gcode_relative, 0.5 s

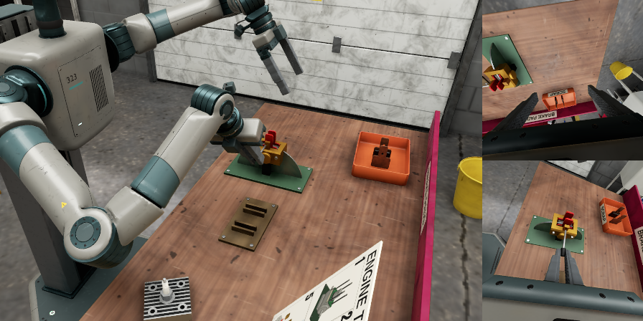R 631 -37 111, 22 54 -81, 98 -9 20, 11. L 651 265 206, 52 2 -86, 7 100 7, 128. Base. Camera 862 -876 695, -25 79 -56, 95 31 0

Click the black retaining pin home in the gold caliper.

T1 G91 G1 X-0.2 Y-1.5 Z-0.1 A0.0 B0.0 C0.0 S0.0
T2 G91 G1 X-0.2 Y-1.3 Z0.6
